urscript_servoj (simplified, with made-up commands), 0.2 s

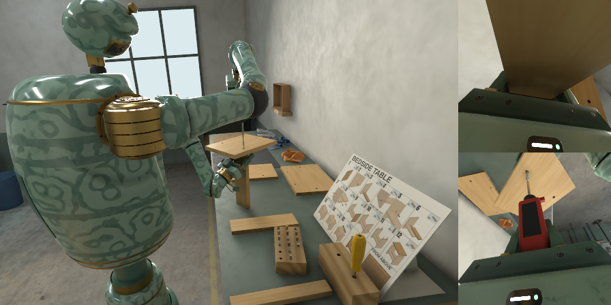R joints 91 -3 -58 63 106 -107 35, 544 103 1292, 25 42 -87, -87 50 0, 42. L joints 72 4 -143 70 30 -144 -159, 559 114 1069, 88 8 47, -9 100 0, 76. Torso joints 462. Base. Camera -90 -726 1443, 53 78 -32, 81 -58 -7
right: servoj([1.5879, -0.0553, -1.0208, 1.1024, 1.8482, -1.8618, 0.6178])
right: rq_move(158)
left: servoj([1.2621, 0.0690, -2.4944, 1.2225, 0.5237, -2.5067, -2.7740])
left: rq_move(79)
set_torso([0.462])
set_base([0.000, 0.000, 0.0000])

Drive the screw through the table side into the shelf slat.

right: servoj([1.5746, -0.0538, -1.0236, 1.1108, 1.8335, -1.8482, 0.6142])
right: rq_move(182)
left: servoj([1.2645, 0.0707, -2.4972, 1.2244, 0.5241, -2.5057, -2.7757])
left: rq_move(103)
set_base([0.000, 0.000, -0.0003])
